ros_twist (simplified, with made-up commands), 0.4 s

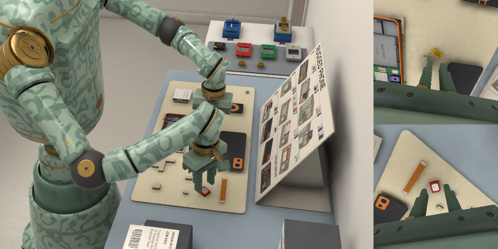R 520 -276 41, 0 1 -100, -63 -77 -1, 34. L 509 -32 34, -1 0 -100, 100 -7 -1, 15. Base. Camera 612 -1141 924, -12 77 -62, 99 16 0

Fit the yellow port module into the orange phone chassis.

right_twist: {linear: {x: 0.000, y: 0.000, z: 0.000}, angular: {x: 0.00, y: 0.00, z: 0.00}}
right_gripper: {position: 0.034}
left_twist: {linear: {x: -0.001, y: 0.035, z: 0.013}, angular: {x: 0.00, y: -0.01, z: -0.92}}
left_gripper: {position: 0.034}
cmd_vel: {linear: {x: 0.000, y: 0.000}, angular: {z: 0.000}}
